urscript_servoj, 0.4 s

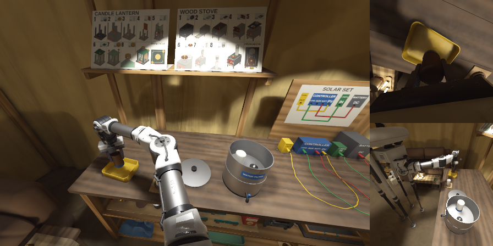R joints -28 92 -94 55 -85 89 -140, 618 550 121, -1 -1 -100, 69 -73 0, 47. Torso joints 663. Base. Camera 255 29 676, 80 27 -54, 32 -95 0
servoj([-0.4881, 1.6110, -1.6448, 0.9630, -1.4873, 1.5465, -2.4508])
rq_move(146)
set_torso([0.663])
set_base([0.000, 0.000, 0.0000])

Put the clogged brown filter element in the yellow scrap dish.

servoj([-0.5323, 1.5345, -1.6815, 0.8820, -1.5236, 1.4732, -2.4853])
rq_move(169)
